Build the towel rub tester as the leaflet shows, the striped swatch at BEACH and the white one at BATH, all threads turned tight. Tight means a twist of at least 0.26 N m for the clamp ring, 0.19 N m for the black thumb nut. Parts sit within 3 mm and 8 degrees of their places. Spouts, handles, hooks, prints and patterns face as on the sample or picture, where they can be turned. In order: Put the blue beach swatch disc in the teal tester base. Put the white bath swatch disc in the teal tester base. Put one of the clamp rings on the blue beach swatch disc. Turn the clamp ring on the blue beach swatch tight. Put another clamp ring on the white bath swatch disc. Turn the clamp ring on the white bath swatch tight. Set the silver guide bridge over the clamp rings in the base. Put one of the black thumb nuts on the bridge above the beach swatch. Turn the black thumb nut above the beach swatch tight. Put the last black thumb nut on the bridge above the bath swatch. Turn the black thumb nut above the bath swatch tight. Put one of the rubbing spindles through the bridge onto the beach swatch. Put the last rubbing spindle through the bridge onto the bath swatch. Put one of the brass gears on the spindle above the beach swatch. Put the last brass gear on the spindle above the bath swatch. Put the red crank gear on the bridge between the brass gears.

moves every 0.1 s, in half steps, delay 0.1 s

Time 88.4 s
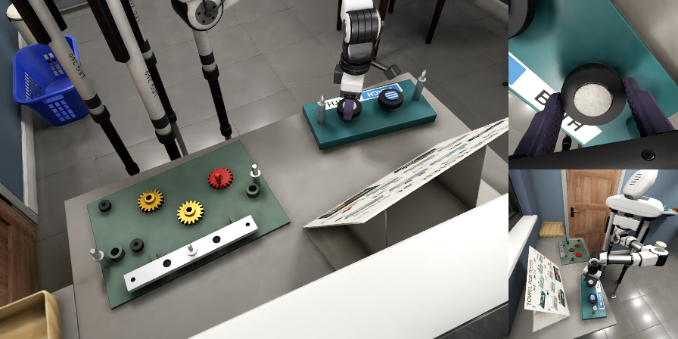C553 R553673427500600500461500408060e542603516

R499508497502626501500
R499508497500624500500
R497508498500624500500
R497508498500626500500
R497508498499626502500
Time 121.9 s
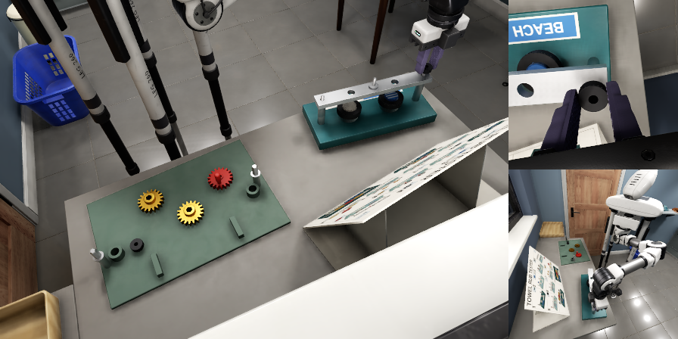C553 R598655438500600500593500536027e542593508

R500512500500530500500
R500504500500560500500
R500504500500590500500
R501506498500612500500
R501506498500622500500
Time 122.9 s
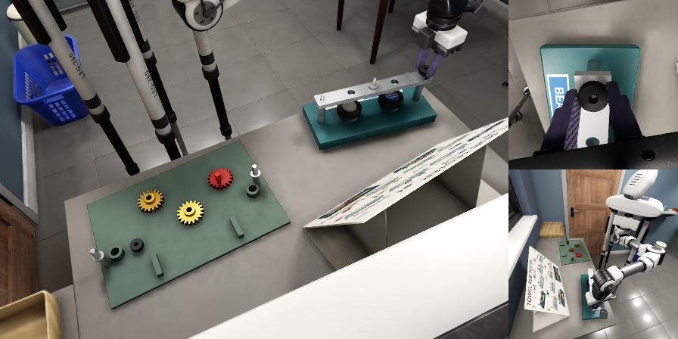C553 R599656438500600500534500406027e544600509

R499506497500624500500
R499506497500626500500
R499506497499626502500
R497506498499626502500
R497508498500624500500
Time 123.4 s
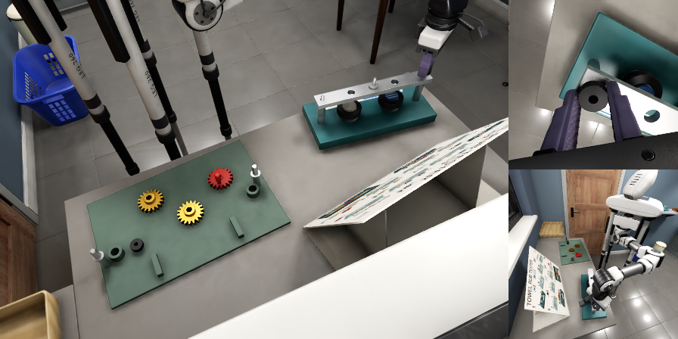C553 R599656438500600500431500427027e545604509

R497508498502624501500
R497508498502626501500
R497508498501626503500
R497508498499626502500e504524501
R497508498499626502500
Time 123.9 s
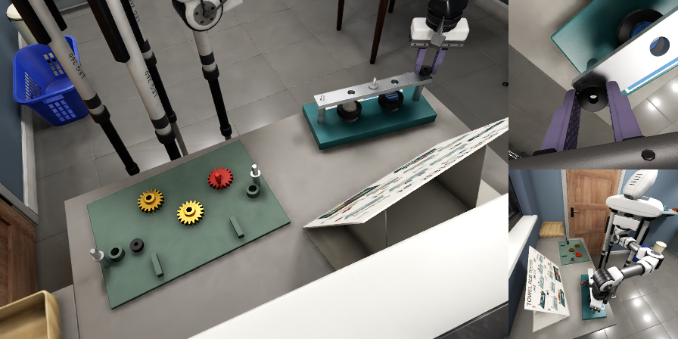C553 R599656438501600500404501529027e545607509

R497508498501626503500
R496508499501626503500
R496508499501626503500
R497508501501624503500
R497508501501624503500
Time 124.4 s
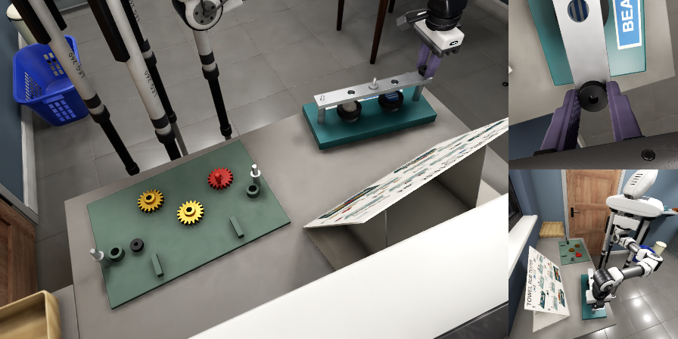C553 R599656438501600499483501599027e546610510

R497508501502622501500
R498508499502606501500
R498508499502584501500
R498508499502548501500
R498508499502520501500
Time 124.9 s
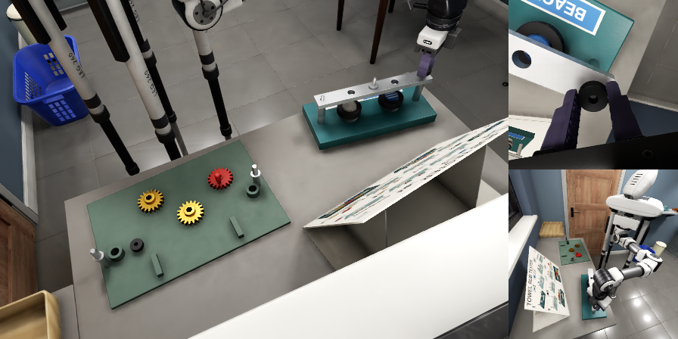C553 R599656438501600499567500575027e546611510

hold
hold
R498506499502500501512
R498504499502496501500
R498504499502472501500
R498506499502440501500
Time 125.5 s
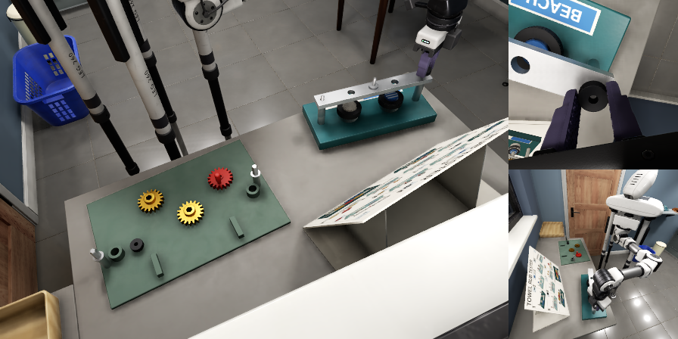C553 R599656438500600500569500573027e546611509

R498504499500410500500
R500498500500390500500
R502496501500380500500e500498500
R503498499500378500500
R501500498500378500500
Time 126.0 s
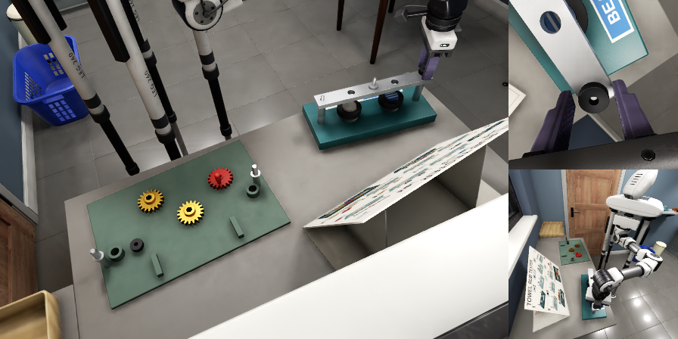C553 R598657438500600500495500600039e546610509

R500498500501378498500
R500498500500378500500
R500500500500378500500
R500502500500378500500
R500500500500378500500
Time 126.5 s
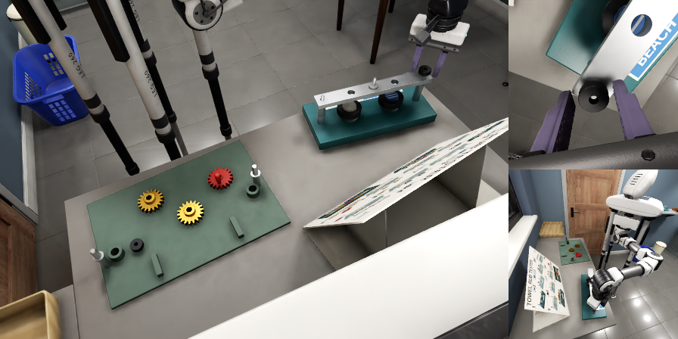C553 R599656438500600500409500542039e546608509

R500498500500376500500
R500498500500376500500
R500500500500378500500
R500502500500378500500
R500500500500378500500
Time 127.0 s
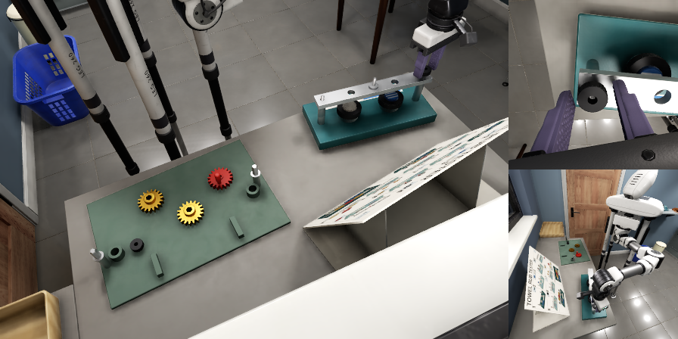C553 R598656437500600500422500438039e545605509

R500498500501378498500
R502500501501378498500
R500500500500378500500e497488498
R500500500500378500500
R500500500500378500500
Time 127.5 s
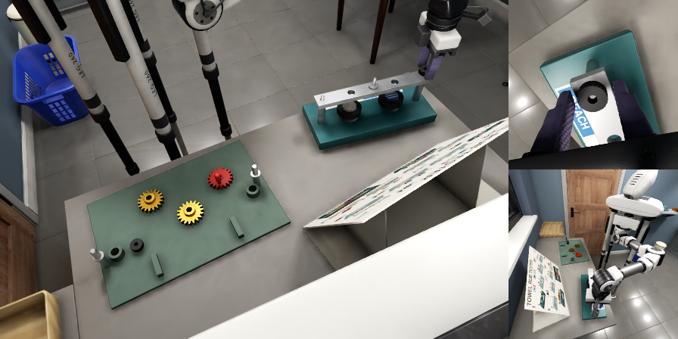C553 R598657437500600500519500402039e544601509

R500498500500378500500
R500500500500378500500
R500500500500378500500
R500498500500380500500e497486498
R500498500500396500500
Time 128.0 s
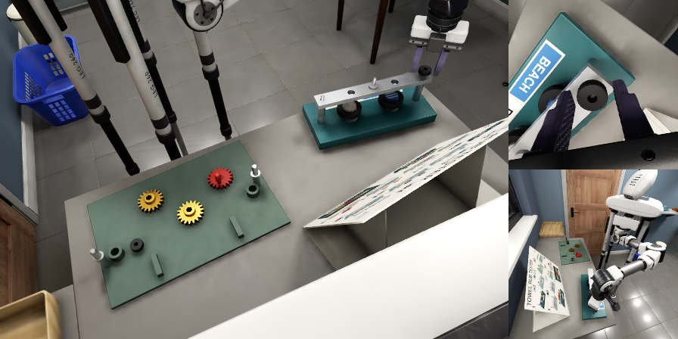C553 R598657437500600500596500472039e543596508

R502500501500420500461
R500500500500454500500
hold
R500500500
hold
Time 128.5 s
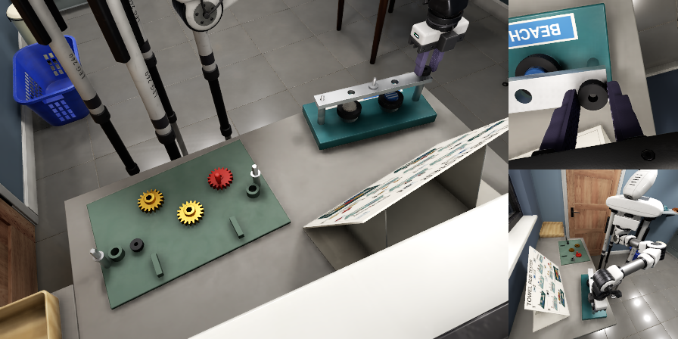C553 R598656438500600500595500531028e543594508

hold
R500500500500506500500
R500500500500530500500
R500500500500560500500
R500502500500590500500
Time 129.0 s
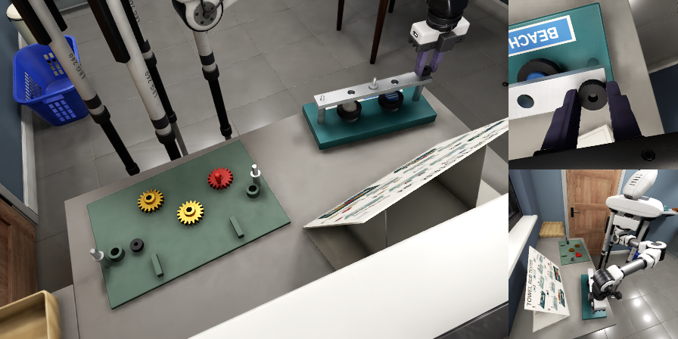C553 R598656438500600500599500517027e543594508

R500502500500610500500
R500502500500620500500
R500502500500624500500
R500502500500624500500
R500502500500624500500
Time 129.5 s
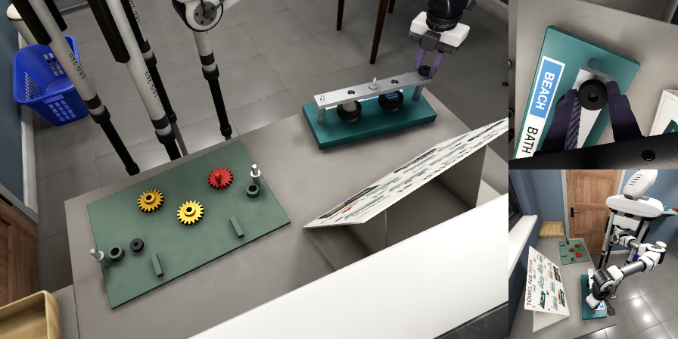C553 R598656438500600500567500425027e544599509

R500502500500624500500
R501502498500624500500
R501502498500622500500
R501502498500622500500
R501504498500624500500
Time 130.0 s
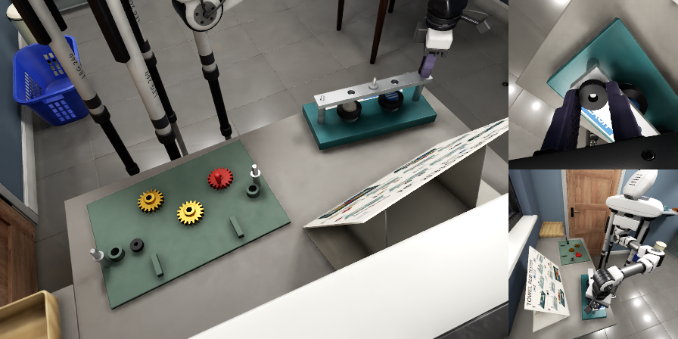C553 R598656438500600500464500407027e544603509

R501504498500624500500
R501504498500624500500
R501504498500624500500
R499504497500624500500
R499504497500624500500
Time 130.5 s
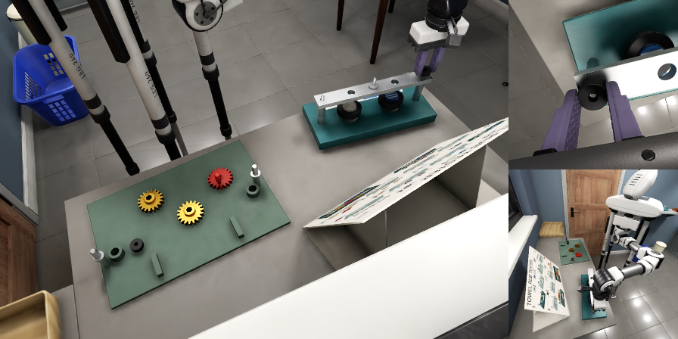C553 R599656438500600500400500491027e545606510

R499504497502624501500e504520498
R499504497500624500500
R499504497499624502500
R499504497499624502500
R498504499499624502500
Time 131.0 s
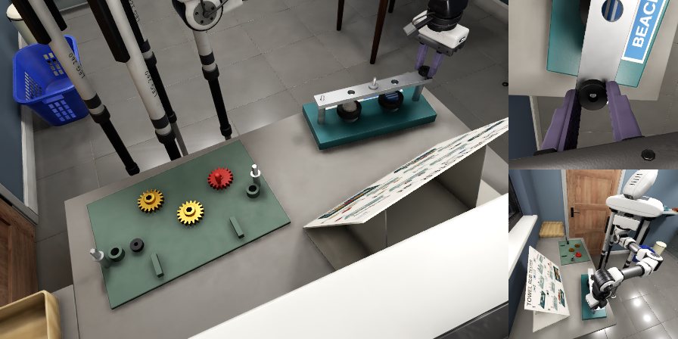C553 R599656438501600500447501585027e546610509

R497504498501624503500
R498504499501624503500
R498504499502620501500
R498504499500604500500
R498504499500582500500
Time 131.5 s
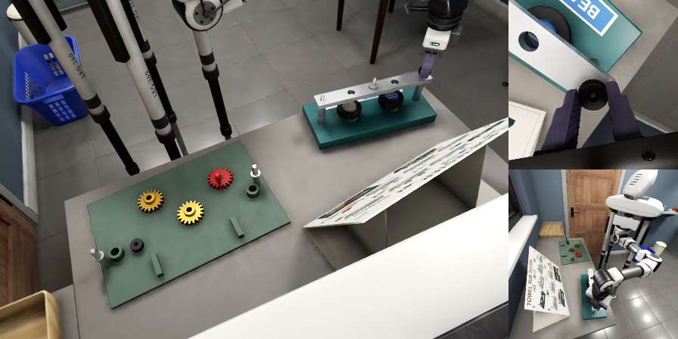C553 R599656438500600500551500586027e546611509

R498504499500548500500
hold
hold
hold
R498504499502500501512
R498502499502494501500
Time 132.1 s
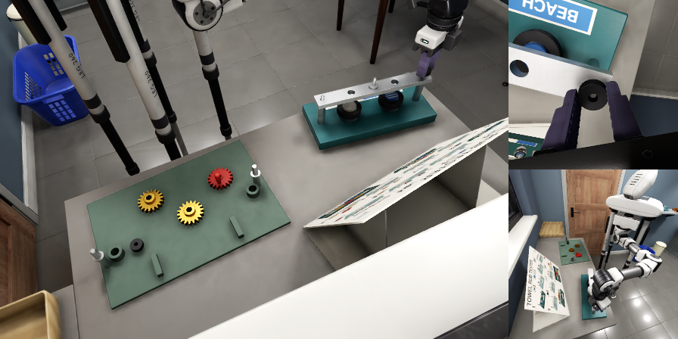C553 R599656438500600500574500568027e546612509

R498504499500472500500
R498504499500444500500
R498504499500414500500
R500500500500394500500
R500500500500386500500
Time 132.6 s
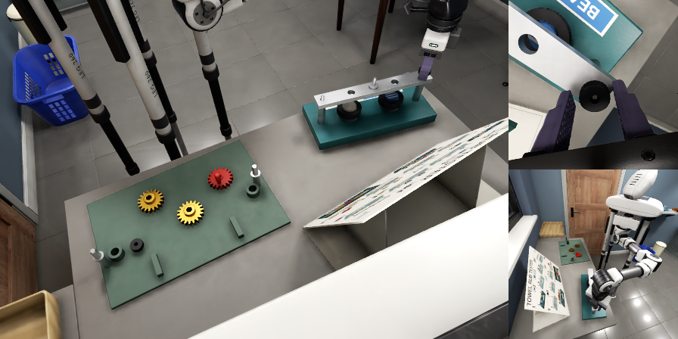C553 R598657437500600500536500593039e546611509

R500500500500386500500e500498500
R500500500500386500500
R500500500500386500500
R502500501501386498500
R500500500500384500500
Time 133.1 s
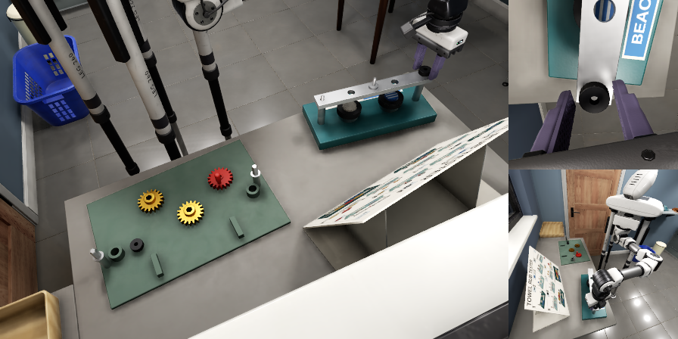C553 R599657437500600500439500579039e546610509

R500500500500384500500
R500500500500386500500
R500498500500386500500
R500498500500386500500
R500500500500384500500
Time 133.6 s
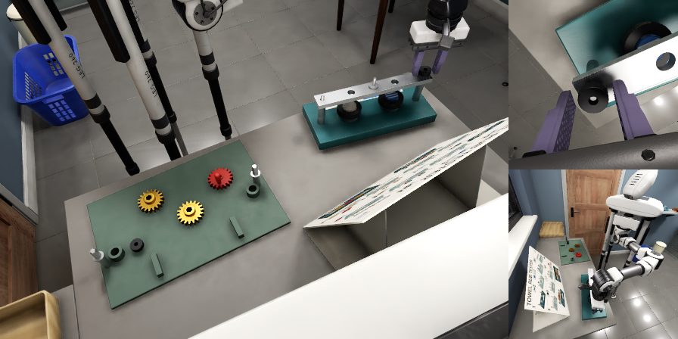C553 R598657437500600500401500488039e545607509

R500500500500384500500e500498500
R500500500500386500500
R502500501500386500500
R502500501501386498500
R500500500501386498500
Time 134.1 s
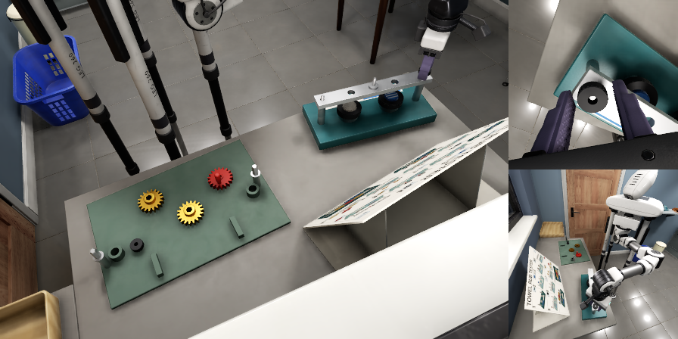C553 R599657438500600500459500409039e545605509

R498500499500386500500
R500500500500384500500
R502498501500384500500
R500498500500386500500
R500500500500386500500
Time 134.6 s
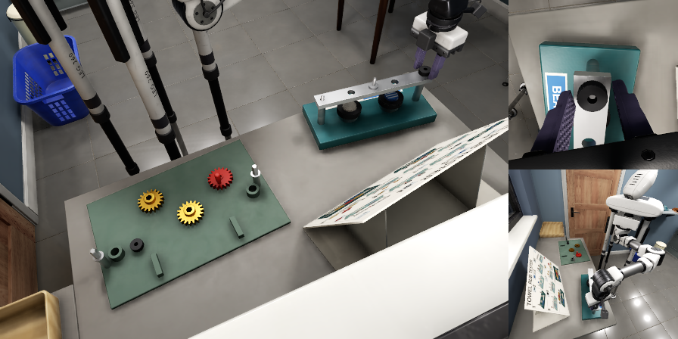C553 R599657438500600500557500418039e544601509

R500500500500386500500
R500500500500384500500
R500500500500388500500
R500498500500404500500
R500500500500424500461
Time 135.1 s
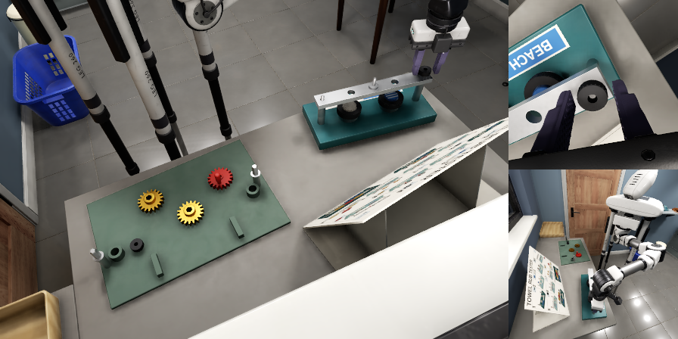C553 R598657438500600500600500505039e543596508

R500500500500456500500
R500500500
hold
hold
hold
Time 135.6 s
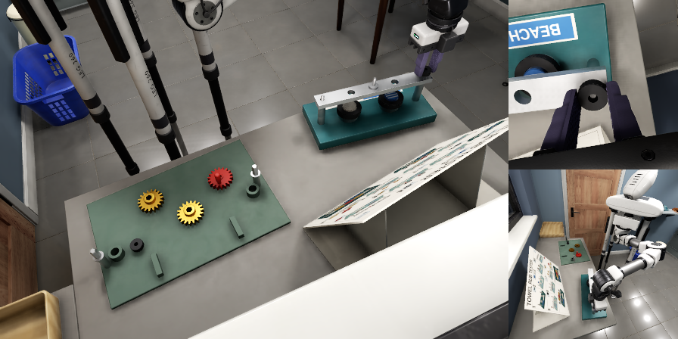C553 R598657438500600500595500531027e543594508

R500500500500504500500
R500500500500530500500
R500500500500560500500
R500500500500590500500
R500500500500610500500
R500500500500620500500e505524503
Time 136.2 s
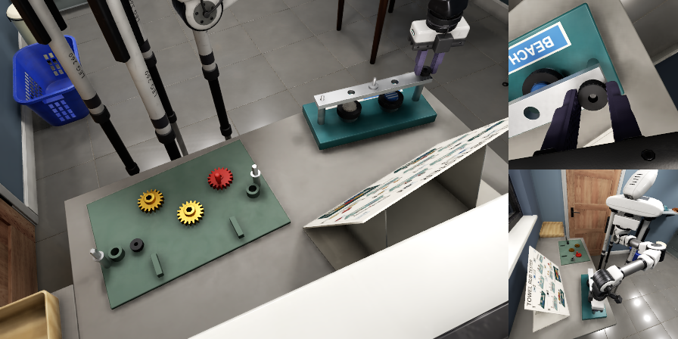C553 R598657437500600500600500493027e543596508

R500502500500624500500
R500502500500624500500
R500502500500622500500
R500502500500622500500
R501502498500624500500
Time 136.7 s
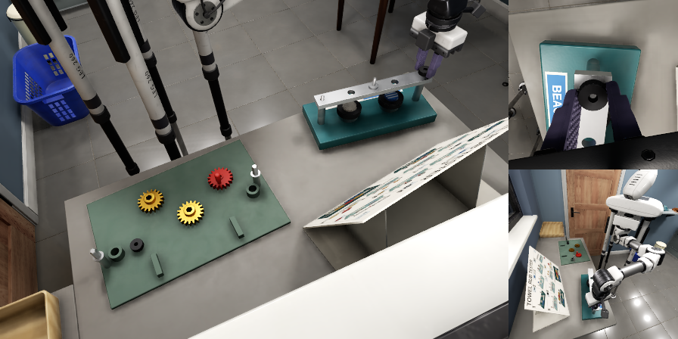C553 R598657438500600500540500408027e544601509

R501502498500624500500
R501502498500624500500
R501504498500624500500
R501506498500622500500
R501508498502622501500
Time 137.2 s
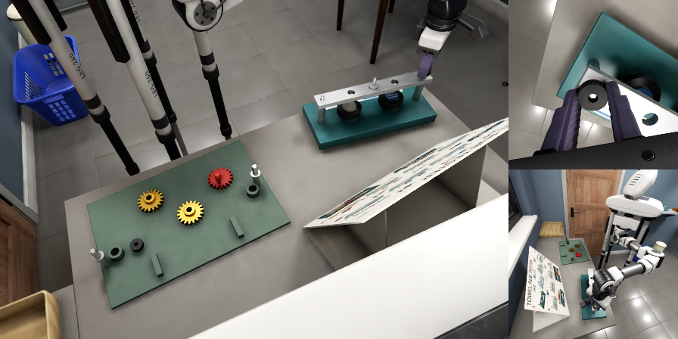C553 R598657438500600500436500423027e545605510

R501510498502624501500
R499512497500624500500
R499512497499624502500
R499512497499624502500
R499512497499624502500
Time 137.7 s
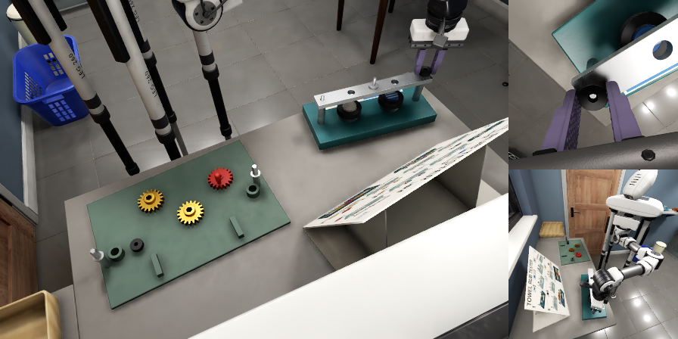C553 R599657438501600500403501523027e545608510

R499512497501622503500
R498512499501622503500
R498512499501624503500e503522499
R498512499501624503500
R497512498501624503500
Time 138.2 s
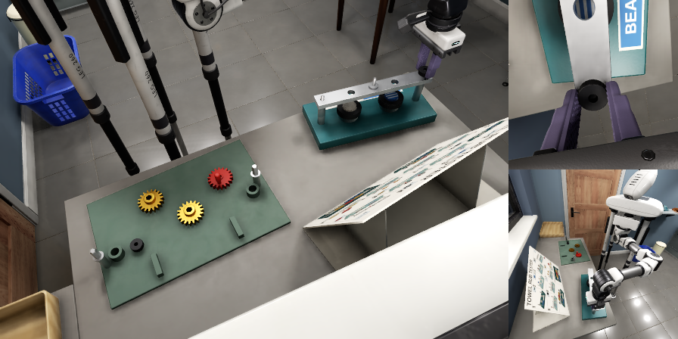C553 R599657438501600500476501597027e546610509

R497512498501620503500
R498512499501604503500
R498512499502580501500
R498512499502546501500
R498512499502518501500
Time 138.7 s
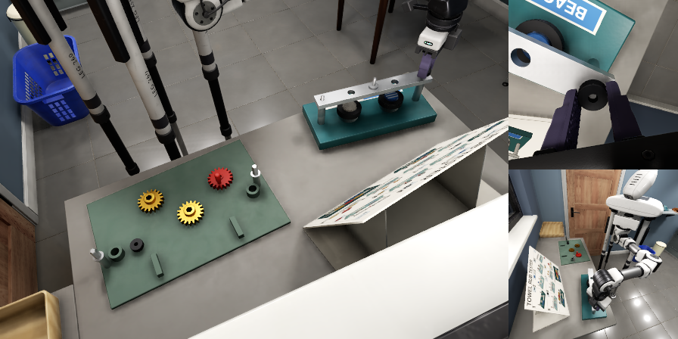C553 R599657438501600500566500575027e546612509

hold
hold
R498510499502500501512
R498508499502494501500
R498508499502472501500
R498508499500444500500
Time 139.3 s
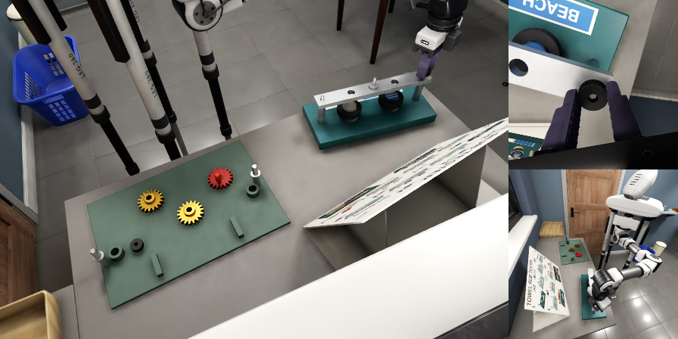C553 R599657438501600500571500570027e546612509

R498502499500414500500
R499496502500394500500
R500496500500386500500
R502498501500386500500
R500498500500386500500
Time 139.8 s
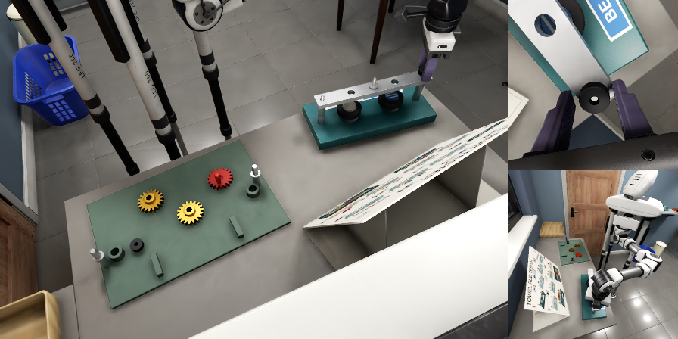C553 R598657437500600500503500600039e546611509

R500498500500384500500
R500500500500384500500
R500500500500384500500e500498500
R500500500500384500500
R500500500500384500500
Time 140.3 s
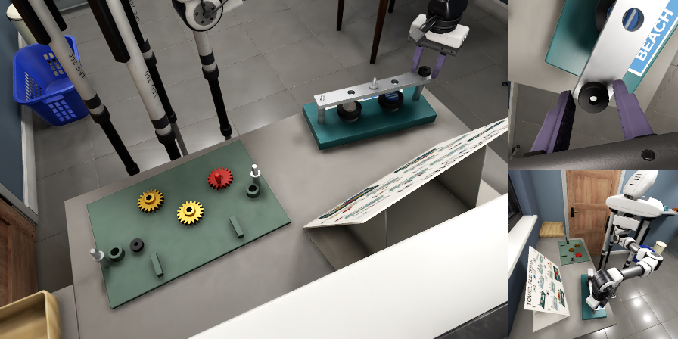C553 R598657437500600500416500554039e546609509

R502500501501384498500
R500500500501388498500
R500500500500404500500
R500500500500424500461
R500500500500456500500
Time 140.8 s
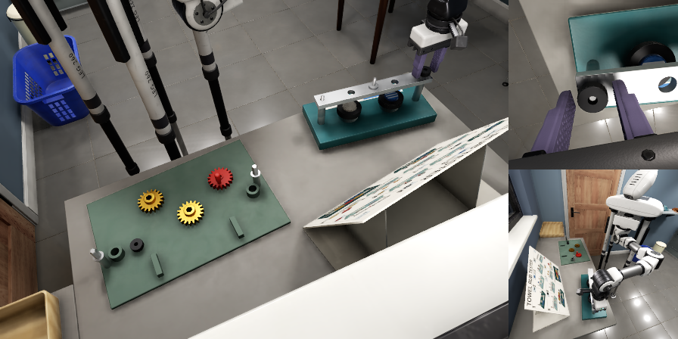C553 R598657437500600500409500459039e545606509

hold
hold
hold
hold
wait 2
R500500500500504500500
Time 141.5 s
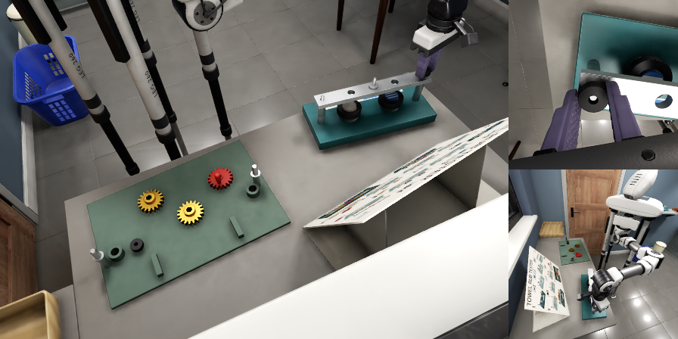C553 R599657438500600500418500442027e545606509

R500504500500526500500
R500508500499554502500
R498508499499582502500
R498508499499598502500
R500508500499592502500
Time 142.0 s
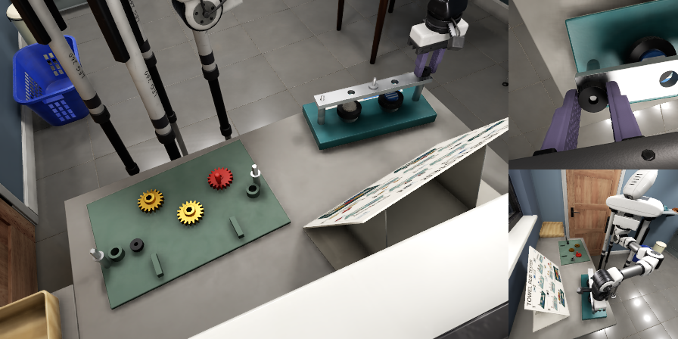C553 R599657438501600500402501482027e545607509

R500508500499572502500
R500508500499542502500
hold
hold
hold
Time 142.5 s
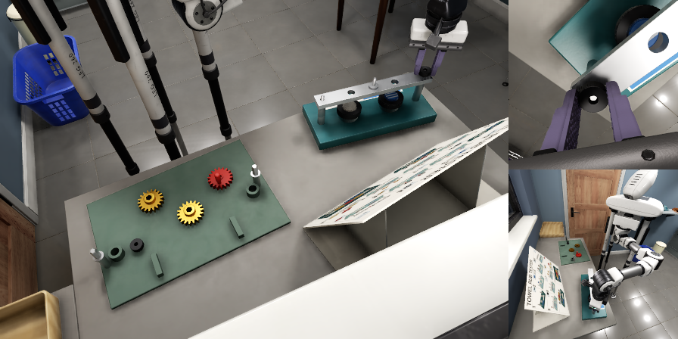C553 R599657438501600500403501525027e545608510

R500510500502528501500
R500510500502556501500
R500510500501584503500
R500510500501598503500
R500510500501592503500
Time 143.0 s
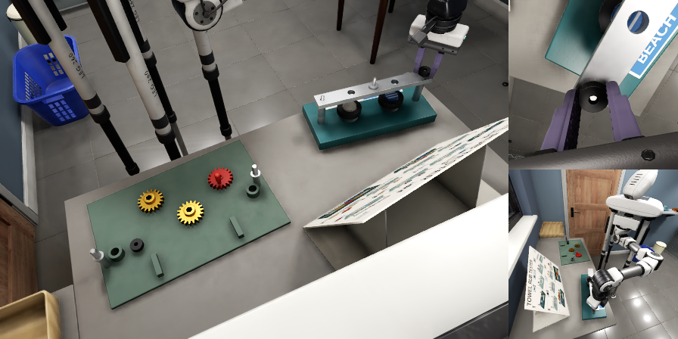C553 R598657438501600500423501564027e546609510

R500510500501572503500
R500510500502542501500
hold
R500510500500504500500
hold
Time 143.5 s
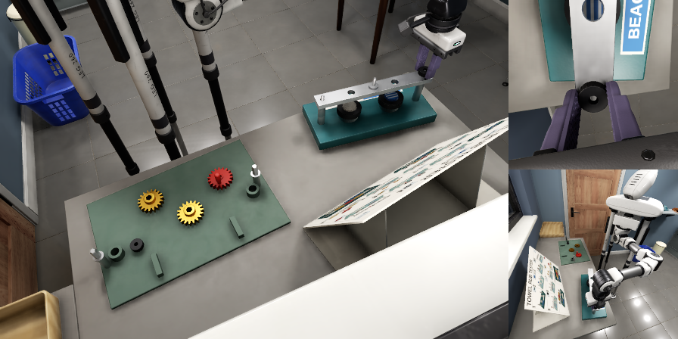C553 R598657438501600500457501590027e546610510

hold
R500510500499526502500
R500510500501556503500
R500510500502584501500
R500510500500598500500
R500510500500592500500
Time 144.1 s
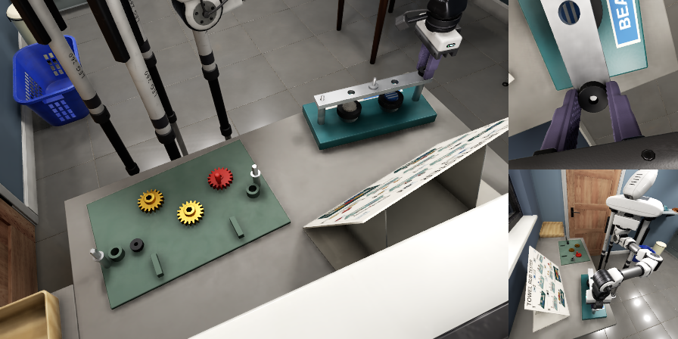C553 R598657438500600500491500600027e546610510

R501510498502572501500e503514495
R501510498502542501500
R501510498500518500500
hold
hold
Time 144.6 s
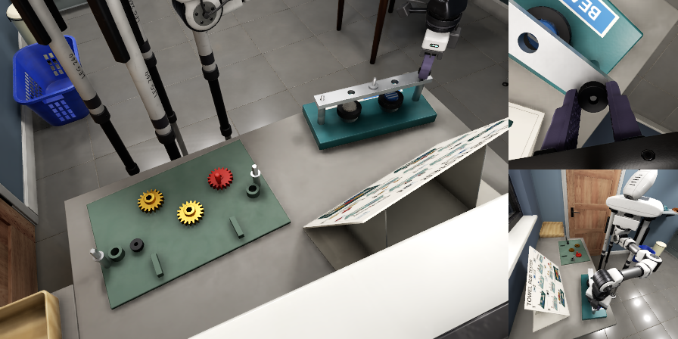C553 R598657438500600500541500591027e546612509

R499510497500520500500
R499510497499540502500
R499510497499550502500
R499510497500548500500
R499510497500532500500
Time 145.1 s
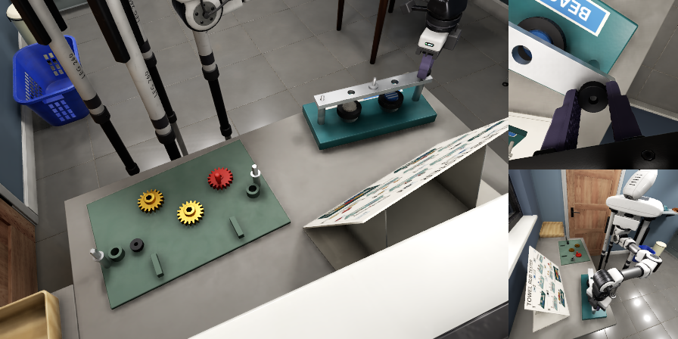C553 R599657438500600500560500580027e546612509

hold
hold
R499504497499504502515
R499502497
R499500497
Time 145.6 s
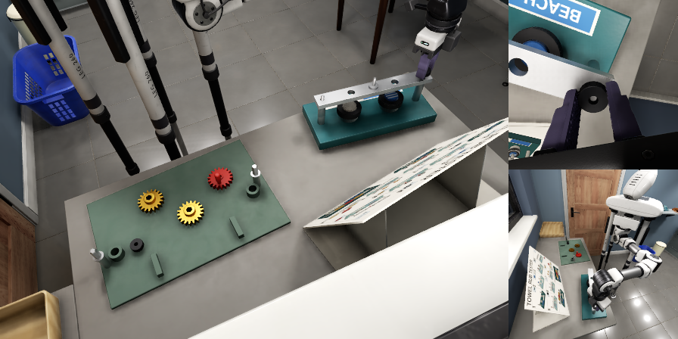C553 R599657438500600500570500572027e546612509

R499500497500502500500
hold
hold
hold
hold
R500480500500500500504
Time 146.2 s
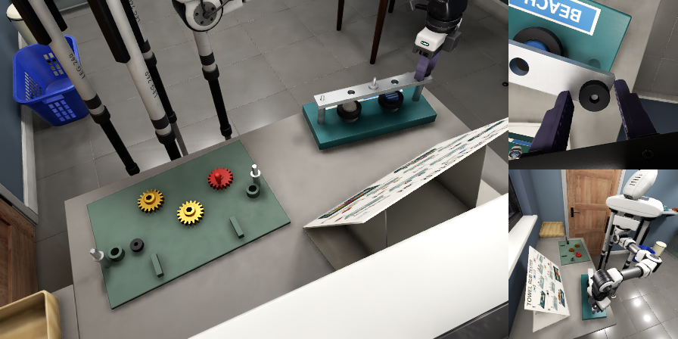C553 R598657437500600500571500571042e546612509

R497458501
R484440491500496500500
R465440481500492500500
R437462464500488500500
R412488452500482500500
